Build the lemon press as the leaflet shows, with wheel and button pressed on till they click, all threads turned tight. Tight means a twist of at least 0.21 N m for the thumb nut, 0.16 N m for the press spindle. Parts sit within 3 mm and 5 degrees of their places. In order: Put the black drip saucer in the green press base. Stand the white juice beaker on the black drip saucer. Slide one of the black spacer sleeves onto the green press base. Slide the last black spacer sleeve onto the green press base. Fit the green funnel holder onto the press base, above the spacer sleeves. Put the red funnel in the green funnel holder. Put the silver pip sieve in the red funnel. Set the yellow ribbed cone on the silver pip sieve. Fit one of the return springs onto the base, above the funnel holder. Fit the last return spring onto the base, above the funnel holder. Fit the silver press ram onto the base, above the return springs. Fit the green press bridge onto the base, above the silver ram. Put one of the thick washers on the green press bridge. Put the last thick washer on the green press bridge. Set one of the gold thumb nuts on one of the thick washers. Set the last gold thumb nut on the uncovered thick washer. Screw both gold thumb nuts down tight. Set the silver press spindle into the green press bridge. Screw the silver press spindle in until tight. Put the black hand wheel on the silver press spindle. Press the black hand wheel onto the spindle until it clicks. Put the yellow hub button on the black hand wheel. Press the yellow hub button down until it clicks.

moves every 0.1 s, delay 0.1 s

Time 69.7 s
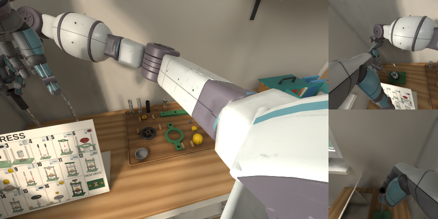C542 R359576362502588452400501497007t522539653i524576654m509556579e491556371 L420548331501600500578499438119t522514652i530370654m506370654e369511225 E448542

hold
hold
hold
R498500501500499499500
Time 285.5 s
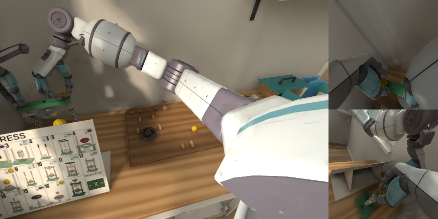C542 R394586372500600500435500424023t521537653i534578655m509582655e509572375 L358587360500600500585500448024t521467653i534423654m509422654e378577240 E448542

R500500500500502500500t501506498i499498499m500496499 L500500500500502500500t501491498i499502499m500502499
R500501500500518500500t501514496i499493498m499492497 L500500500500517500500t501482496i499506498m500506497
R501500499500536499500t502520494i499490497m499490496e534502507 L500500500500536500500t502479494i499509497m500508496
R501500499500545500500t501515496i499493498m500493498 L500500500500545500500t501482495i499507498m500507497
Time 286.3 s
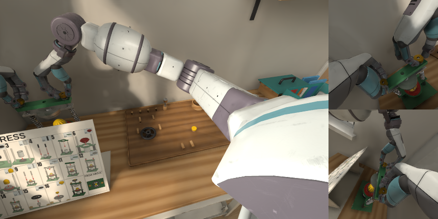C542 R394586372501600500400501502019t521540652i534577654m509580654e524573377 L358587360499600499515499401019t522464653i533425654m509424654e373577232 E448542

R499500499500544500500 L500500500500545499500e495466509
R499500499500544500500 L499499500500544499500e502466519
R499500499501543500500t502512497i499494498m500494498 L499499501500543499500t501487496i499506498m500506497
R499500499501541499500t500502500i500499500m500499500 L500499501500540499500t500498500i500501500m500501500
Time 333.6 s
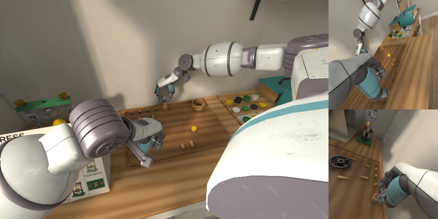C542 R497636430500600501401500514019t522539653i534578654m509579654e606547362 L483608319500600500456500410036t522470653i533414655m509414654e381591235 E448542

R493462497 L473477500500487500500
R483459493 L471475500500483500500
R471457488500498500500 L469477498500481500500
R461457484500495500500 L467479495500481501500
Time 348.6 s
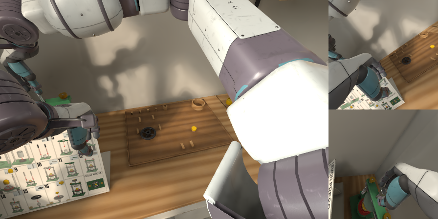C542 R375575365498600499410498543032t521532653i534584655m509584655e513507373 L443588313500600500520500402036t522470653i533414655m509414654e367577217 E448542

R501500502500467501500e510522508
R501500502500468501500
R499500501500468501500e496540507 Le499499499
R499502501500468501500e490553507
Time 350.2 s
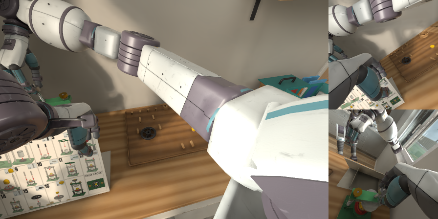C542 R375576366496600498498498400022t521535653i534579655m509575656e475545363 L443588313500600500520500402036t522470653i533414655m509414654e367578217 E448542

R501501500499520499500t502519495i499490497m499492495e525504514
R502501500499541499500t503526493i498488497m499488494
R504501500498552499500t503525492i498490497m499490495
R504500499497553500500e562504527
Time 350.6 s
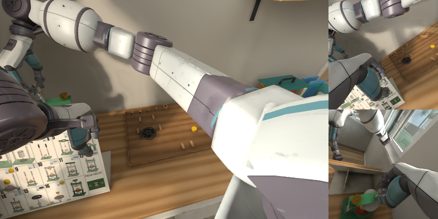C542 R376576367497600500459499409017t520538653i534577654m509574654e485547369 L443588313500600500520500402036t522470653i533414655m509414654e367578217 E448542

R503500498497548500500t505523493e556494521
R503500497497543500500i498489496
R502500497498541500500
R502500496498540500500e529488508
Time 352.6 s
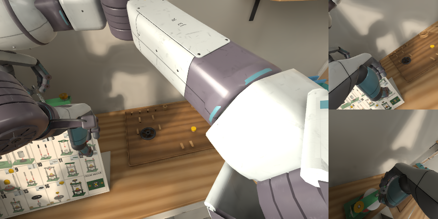C542 R375577366496600498567504574019t521538653i534579655m509575654e473515358 L443589313500600500520500402036t522470653i533414655m509414654e367578217 E448542

R498500499500476500500e514465496
R499500500501452501500t501498500i500499500m500499500
R500501500501445501500t500497500i500500499m501500500
R499501499501444502500t500495500i499504499m501505499
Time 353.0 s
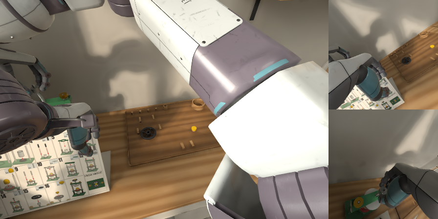C542 R375576366497600498537503593023t521537653i534581655m509578654e475501354 L443588313500600500520500402036t522470653i533414655m509414654e367577217 E448542

R499500499501445502500m501507500e553501529
R499500499501446502500m500507500
R501500499501446503500i500500501e552512526
R503500501500450503500m500501500
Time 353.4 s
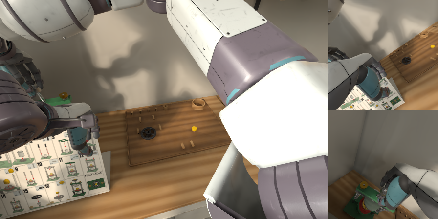C542 R375576365498600499457500590033t521532653i533585654m509586654e497501366 L443588313500600500520500402036t522470653i533414655m509414654e367577217 E448542

R503499502500455502500m500498500e538518518
R501501502500460502500
R500501502499464502500e523518511
R500501502499466502500
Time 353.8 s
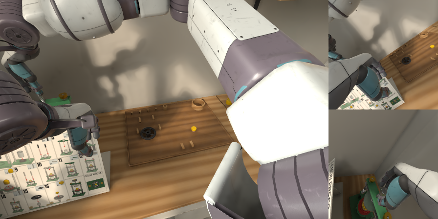C542 R375576365497600500410498544032t521532653i533584655m509584654e512508374 L443588313500600500520500402036t522470653i533414655m509414654e367577217 E448542

R500500502499467501500
R500500502499468501500
R500500501500469501500e497539507 Le500501500
R500501501500469501500e490548506
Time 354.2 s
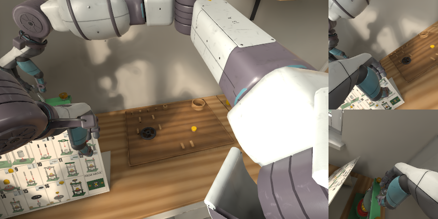C542 R376576366496600499400496496032t521532653i533584655m509584654e517517377 L443588313500600500520500402036t522470653i533414655m509414654e367577217 E448542

R500502502500466500500e483555503
R500501502500462500500e471554497
R500504501500459499500e460551491
R498498501500455500500e448538483
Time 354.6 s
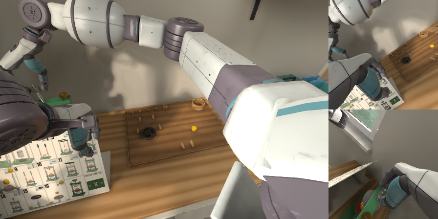C542 R376576366496600499417496445032t521532653i533584655m509584654e510540378 L443588313500600500520500402036t522470653i533414655m509414654e367578217 E448542

R500505499501450499500i500498499
R499501499501447499500t501504500i500494499m500496500
R499500499502448499500
R499500498501464499500t500504500i500496500m500496500
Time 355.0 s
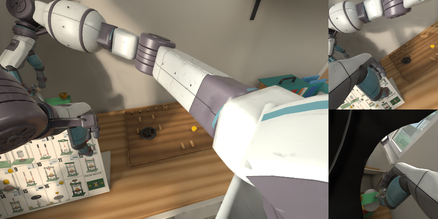C542 R376576367495600498476497403027t521534653i533580654m509582654e488549370 L443588313500600500520500402036t522470653i533414655m509414654e367577217 E448542

R500499498501485498500t500504500i500497500m500496500
Rt500499500i500496500m500496500
Ri500502500m500496500
Ri500502500m500499500
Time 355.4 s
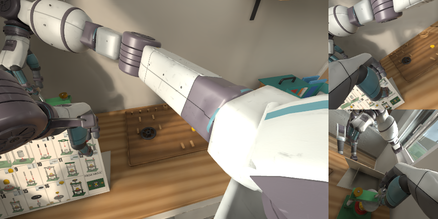C542 R376576366496600498499498400023t521534653i533577655m509577654e476546364 L443588313500600500520500402036t522470653i533414655m509414654e367577217 E448542

R500500500500500499500t501509498i500497499m500498499
R500500500500508499500t501514497i500494499m500496498
R500501500499529499500t501512497e533508518
R501501500498547499500t501513497i499495499m499495498
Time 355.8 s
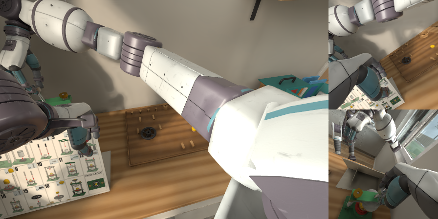C542 R376576366497600499488499401020t521536653i534577654m509576654e478546364 L444588313500600500520500402036t522470653i533414655m509414654e368577217 E448542

R502500500498553500500t501515496i499494498m499494498e561510528
R502500499497551500500t502518495i498492497m499493497e560500524
R501500498497546501500t503519494i498491497m500491496
R501500498498542501500t505522494i498490497m500490496e541492513
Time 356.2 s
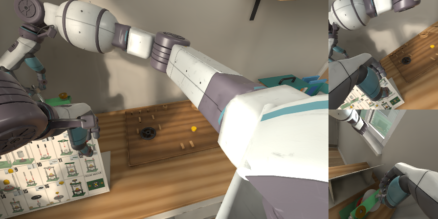C542 R376577367498600499423498436019t519538653i534577654m508576654e499549375 L443588313500600500520500402036t522470653i533414655m509414654e367578217 E448542

R501500498498540500500
R500500498498539500500
R500500497499538500500i498489497e517485504
R500500497499537500500e509478502
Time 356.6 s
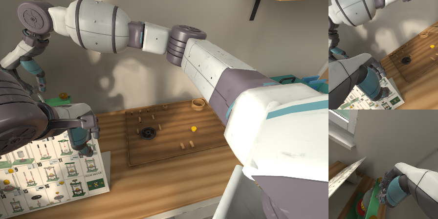C542 R376577367498600498400497491018t520538653i534577654m509576654e513545379 L443588313500600500520500402036t522470653i533414655m509414654e367578217 E448542

R500500497499536500500
R499500497499536500500e494484498
R499501497499539499500
R499501497499542498500
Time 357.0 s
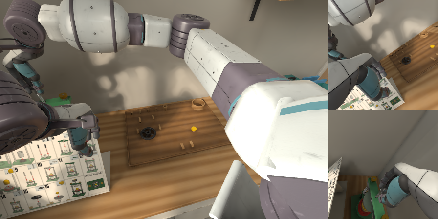C542 R375577366496600497410498544018t520538653i533577655m509577654e514537379 L443589313500600500520500402036t522470653i533414655m509414654e367578217 E448542

R498501497499546498500e468489491
R498501497499550498500
R498501497499553497500e448491481
R497501497499555497500e446491477
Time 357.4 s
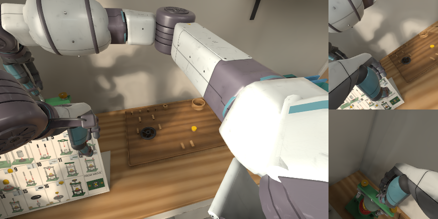C542 R375576366495600497461501592018t520538653i533577655m509576654e502532375 L443588313500600500520500402036t522470653i533414655m509414654e367578217 E448542

R497502497499555497500e446476472
R497502497499555497500e448458466
R497502497499555496500t504514496i499493498m500494498e450455461
R497502498498555496500t501503499i500498499m500498499e452461458
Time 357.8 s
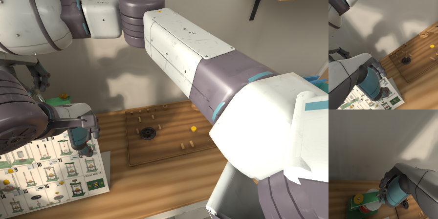C542 R375577366495600498541504591018t520538653i533577655m509576654e481523365 L443588313500600500520500402036t522470653i533414655m509414654e367578217 E448542

R497501498499541498500t499500500i500501500m500501500e464463462 Le500498497
R498500498500501499500t499499500e494461481
R500501499501464500500t500498500e522469504
R501500499501447501500t500498500i499499500m500499500
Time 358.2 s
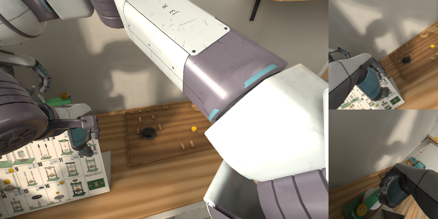C542 R375577366497600498565503576022t520538653i534580655m509580654e470505352 L443589313500600500520499402036t522470653i533414655m509414654e368577217 E448542

R500498499501444502500t500496500i499502500m500502500
R500500499501445502500t501495500i499504499m500504499
R500499499501446502500i500504499m500505500
R501499499501446502500e553509527
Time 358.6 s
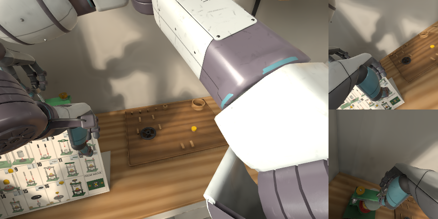C542 R375577365497600498488501599030t520533653i533583654m509583654e488501362 L443588313500600500520500402036t522470653i533414655m509414654e367577217 E448542

R502500500501447502500i501501500
R502499501500452503500t501500500m500499500e544515520
R502500502500456503500i500499500
R501500502500460502500
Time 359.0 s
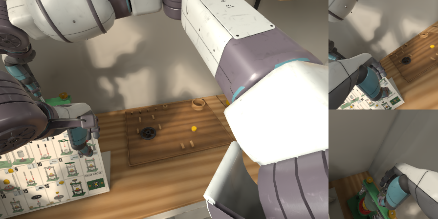C542 R375577365498600499423499564033t521532653i534585654m509585654e507506372 L443588313500600500520500402036t522470653i533414655m509414654e367578217 E448542

R500501502500465501500e518520510
R500500502499467502500
R500500501499467502500e507522507
R500501502500468501500e501531507 Le500499500
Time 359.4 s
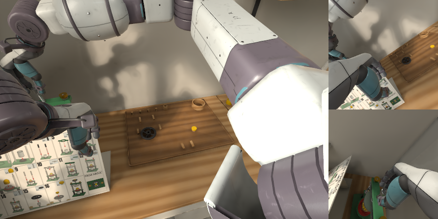C542 R376577366497600499401497515032t521532653i534584654m509584654e516514376 L443588313500600500520500402036t522470653i533414655m509414654e367577217 E448542

R499500502500469501500e495544507
R500502502500468500500e489552505
R500502502500464500500e478553500
R499499501500460500500e467552493
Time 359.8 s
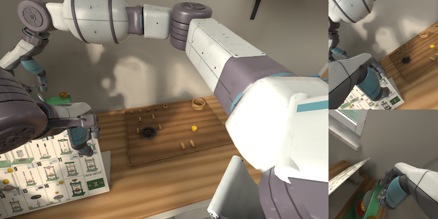C542 R376576366496600500406496467032t521532653i534584654m509584654e515530379 L444587313500600500520500402036t522470653i533414655m509414654e367577217 E448542

R500502500500457500500e455549487
R500504501501453499500e445533481
R499503501501449499500t500501500i500499500m500498500e439510475
R498501499501447499500t500504500i500496500m500496500
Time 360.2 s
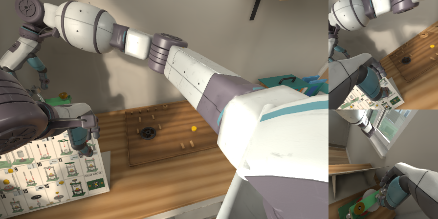C542 R376577367495600499447497415032t521532653i534584654m509584654e498549374 L443588313500600500520500402036t522470653i533414655m509414654e367577217 E448542

R499499498501452499500m500496500
R500500497501472498500t500504500i500496500m500496500
R501499499501491498500t500503500i500496500m500496500
Rt500499500i500496500m500496500
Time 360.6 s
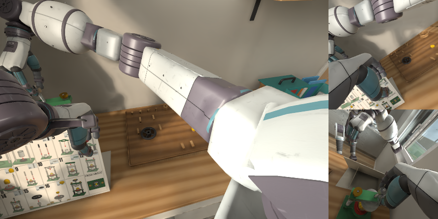C542 R376577367496600498499498400024t521534653i534579654m509579654e477547364 L443588313500600500520500402036t522470653i533414655m509414654e368577217 E448542

R501500500i500499500m500496500
R500500499500507499500t500502500m501500500
R500501500499527499500t501512498i499496499m500496498e532508518
R502501501499545499500t502521494i499492497m500493496
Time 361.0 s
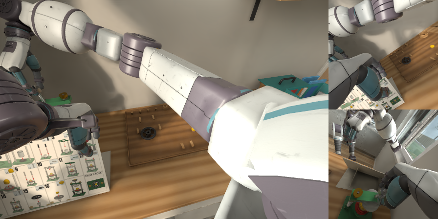C542 R376577366497600499489498401023t521534653i534577654m509576654e477547364 L443588313500600500520500402036t522470653i533414655m509414654e368577217 E448542

R504500500498552499500t503523493i499490497m499492496e562512528
R503499499497552500500t504522493i498489496m499492496e561500525
R502499498497547501500t506520494m499491497
R502499497498543501500e544492514
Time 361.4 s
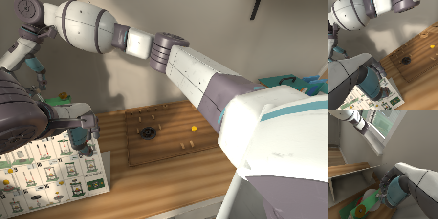C542 R376578367498600499424498435018t519539652i534577654m508576653e499549374 L443588313500600500520500402036t522470653i533414655m509414654e367577217 E448542

R502499497498540501500
R502499497498538501500
R501499497498538500500
R500499496499538500500e510479502
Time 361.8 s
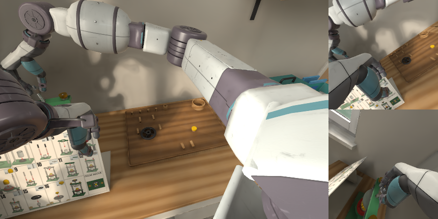C542 R376578367497600498401497488018t519538652i533577654m508575654e513545379 L443588313500600500520500402036t522470653i533414655m509414654e367577217 E448542

R500499496499537500500e502476500
R500499496499536499500e494482498
R500499496499538499500e485487496
R499499496499542499500e477489494
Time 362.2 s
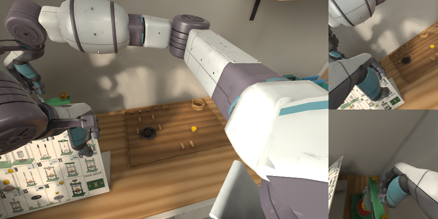C542 R376578367497600498410498543018t519538652i533578654m508575654e514538379 L443588313500600500520500402036t522470653i533414655m509414654e367577217 E448542

R499499496499546499500e468490491
R498499496499550498500t507520494i498488496e459490487
R498500496499553498500e450490482
R497500497499555498500e447491478
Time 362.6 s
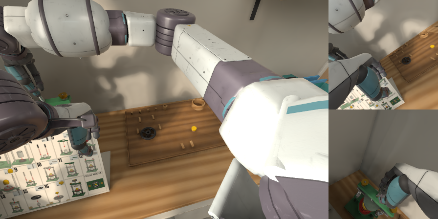C542 R376578366496600497459501591018t520538652i533578654m508575653e502533376 L443588313500600500520500402036t522470653i533414655m509414654e367577217 E448542

R497500497499555497500e446480473
R497500497498555497500e449462468
R496501497499555497500t504514496i499491498m500495498e450454462
R497501498499555497500t501504499i500497499m500498499e451458459
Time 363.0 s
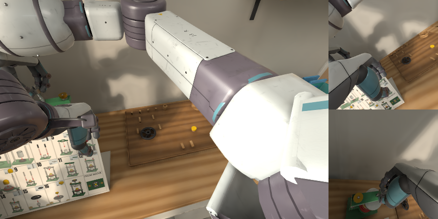C542 R375578366495600497539504592018t520538653i533578654m508575653e482524365 L443588313500600500520500402036t522470653i533414655m509414654e367577217 E448542

R497500498499544498500t499500500i500501500m500501500e461462461 Le500500499
R497499499500505499500t500499500e491460479
R498499499501466500500i499500500e520467502
R501499499501449501500t500498500m500499500
